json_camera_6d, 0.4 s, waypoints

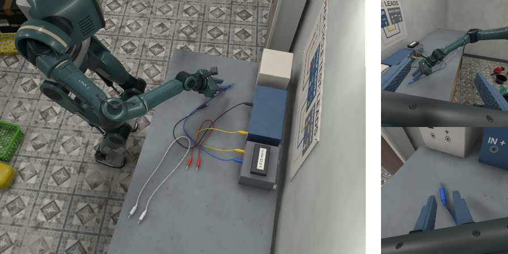R 131 -172 1438, 72 -1 70, 44 78 -44, 29. L -73 -584 1304, 4 96 -28, -98 10 18, 110. Base. Camera 2043, -1 -48 -88
{"right": {"position": [0.131, -0.172, 1.438], "rotation": [0.539, -0.628, -0.562, 0.445, 0.778, -0.443], "gripper": 0.029}, "left": {"position": [-0.073, -0.584, 1.304], "rotation": [-0.203, -0.266, -0.942, -0.978, 0.099, 0.183], "gripper": 0.110}, "base": [0.000, 0.000, 0.000]}

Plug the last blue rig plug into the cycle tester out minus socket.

{"right": {"position": [0.148, -0.172, 1.468], "rotation": [0.535, -0.635, -0.558, 0.454, 0.773, -0.444], "gripper": 0.029}, "left": {"position": [-0.073, -0.584, 1.304], "rotation": [-0.203, -0.266, -0.942, -0.978, 0.099, 0.183], "gripper": 0.110}, "base": [0.000, 0.000, 0.000]}
